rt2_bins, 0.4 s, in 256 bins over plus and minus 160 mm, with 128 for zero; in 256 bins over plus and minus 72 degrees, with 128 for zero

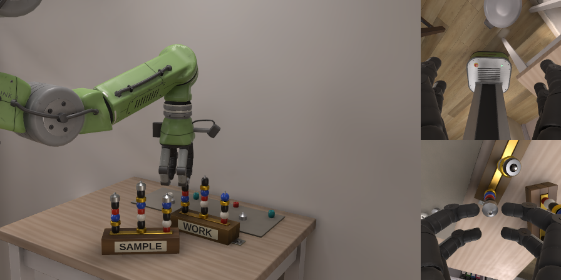R 311 -489 921, 0 0 -100, -96 28 0, 25, tips 18 -21 130, 18 20 130, -18 21 131, -18 -21 131. L 459 -10 987, 0 0 -100, 0 -100 0, 126, tips 18 74 147, 18 -74 147, -18 -74 147, -18 74 147. Base. Camera -658 -377 1253, 96 -18 -23, -18 -98 3

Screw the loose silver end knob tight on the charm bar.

0 120 128 127 128 128 186 227 128 130 128 128 124 128 128 125 128 128 132 128 128 128 128 128 128 128 0 128 128 128 128 128 128 128 128 128 128 128 128 128 128 128
